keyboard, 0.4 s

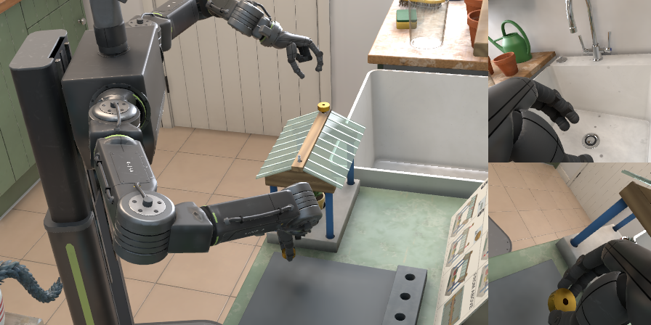R 8 955 1166, 0 100 -1, -12 1 99, 20, tips 13 23 104, 19 55 105, 5 56 105, -8 34 50, -18 34 44. L 94 790 1650, 31 87 -37, -90 15 -41, 34, tips 13 -17 104, 20 -63 105, 5 -63 105, -8 -34 55, -18 -33 50. Base. Camera 1043, -5 53 84, 100 8 0

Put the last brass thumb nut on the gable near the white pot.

R> d1 r57 w5 x15 ring 0 1 -2 L> d9 r13 s73 i12 e6 j8 z2
